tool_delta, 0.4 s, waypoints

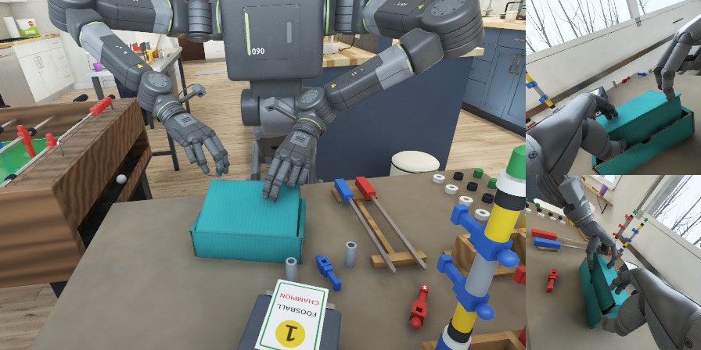R -130 324 624, 24 96 -16, 66 -28 -69, 50, tips 15 14 124, 24 80 125, 6 80 125, -10 40 66, -21 39 59. L 3 352 562, -37 89 -27, 21 36 91, 45, tips 16 -17 124, 23 -75 125, 6 -79 125, -10 -41 63, -21 -39 57. Base. Camera 450, -3 48 87, 100 5 0

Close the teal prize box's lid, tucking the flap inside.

R499500505500500500501t500500500i500500500m500500500r500500500l500500500 L499504503495498498485t500494499i500500500m500505500r500500501l500500500 B500500500
